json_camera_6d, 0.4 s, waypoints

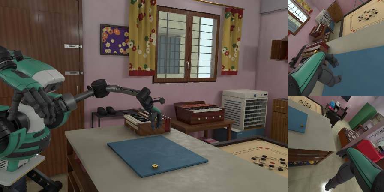R -310 59 631, -2 99 13, 99 3 -11, 96, tips 15 -12 123, 21 106 124, 4 106 125, -13 107 122, -28 104 102. L 66 174 1295, 0 99 14, -54 12 -83, 32, tips 15 -23 124, 24 -70 125, 7 -70 125, -10 -40 66, -22 -39 59. Base. Camera 466, 2 -99 -13
{"right": {"position": [-0.310, 0.059, 0.631], "rotation": [0.113, -0.132, 0.985, 0.993, 0.035, -0.109], "gripper": 0.096, "thumb": [0.015, -0.012, 0.123], "index": [0.021, 0.106, 0.124], "middle": [0.004, 0.106, 0.125], "ring": [-0.013, 0.107, 0.122], "little": [-0.028, 0.104, 0.102]}, "left": {"position": [0.066, 0.174, 1.295], "rotation": [0.842, 0.078, -0.533, -0.539, 0.116, -0.834], "gripper": 0.032, "thumb": [0.015, -0.023, 0.124], "index": [0.024, -0.070, 0.125], "middle": [0.007, -0.070, 0.125], "ring": [-0.010, -0.040, 0.066], "little": [-0.022, -0.039, 0.059]}, "base": [0.000, 0.000, 0.000]}

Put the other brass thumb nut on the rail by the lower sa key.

{"right": {"position": [-0.310, 0.059, 0.631], "rotation": [0.112, -0.132, 0.985, 0.993, 0.034, -0.109], "gripper": 0.096, "thumb": [0.015, -0.012, 0.123], "index": [0.021, 0.106, 0.124], "middle": [0.004, 0.106, 0.125], "ring": [-0.013, 0.107, 0.122], "little": [-0.028, 0.104, 0.102]}, "left": {"position": [0.057, 0.225, 1.156], "rotation": [0.604, 0.111, -0.789, -0.797, 0.075, -0.600], "gripper": 0.032, "thumb": [0.015, -0.023, 0.124], "index": [0.024, -0.070, 0.125], "middle": [0.007, -0.069, 0.125], "ring": [-0.010, -0.040, 0.066], "little": [-0.021, -0.039, 0.059]}, "base": [0.000, 0.000, 0.000]}
